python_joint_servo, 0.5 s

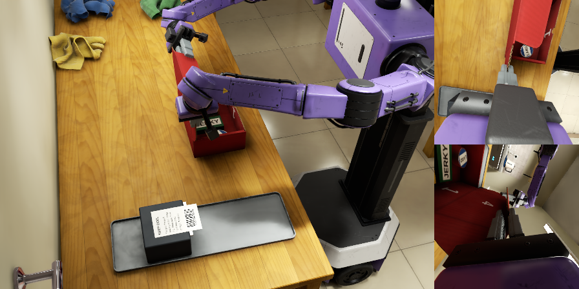R joints 73 44 103 70 11 -78 -13, 600 -106 202, -2 100 0, -53 -1 85, 14. L joints 112 31 66 61 -16 -94 -37, 629 157 192, -1 -44 -90, -100 -2 2, 2. Torso joints 711. Base. Camera 772 1020 1028, -16 -67 -73, -97 23 0
right.servo_j([1.270, 0.774, 1.804, 1.228, 0.199, -1.364, -0.224])
right.gripper.move(0.014)
left.servo_j([1.954, 0.535, 1.156, 1.062, -0.276, -1.635, -0.652])
left.gripper.move(0.002)
torso.move(0.711)
base.move(0.000, 0.000, 0.000)

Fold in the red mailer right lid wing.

right.servo_j([1.576, 0.770, 1.707, 1.074, 0.030, -1.892, -0.086])
right.gripper.move(0.040)
left.servo_j([1.951, 0.531, 1.155, 1.053, -0.269, -1.644, -0.650])
left.gripper.move(0.000)
